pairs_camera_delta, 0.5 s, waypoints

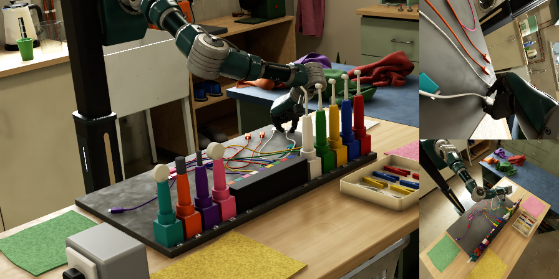R 238 -32 2020, 25 70 67, -91 -7 41, 5, tips 15 34 123, 16 64 124, 6 44 71, -10 40 63, -21 39 57. Base. Camera 710, -8 -94 -34

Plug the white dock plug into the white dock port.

position x=+2 y=-1 z=-1 rotation rx=+7.9 ry=-7.1 rz=+3.3 grip=-5 thumb thumb_x=+0 thumb_y=+3 thumb_z=+0 index index_x=+0 index_y=-3 index_z=+0 middle middle_x=+0 middle_y=+0 middle_z=-5 ring ring_x=+0 ring_y=+0 ring_z=-5 little little_x=+0 little_y=+1 little_z=-3 | base forward=+0 left=+0 turn_left=+0.0
